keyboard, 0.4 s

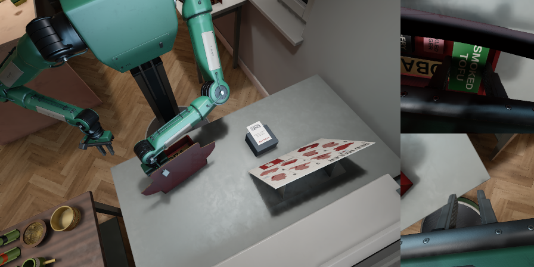R -537 902 365, 3 94 -35, -100 1 -6, 31. L -271 935 275, 6 99 -9, -81 0 -58, 48. Base. Camera 1049, -9 89 44, 99 10 0

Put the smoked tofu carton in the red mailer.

L> d10 f62 s6 e1 x1
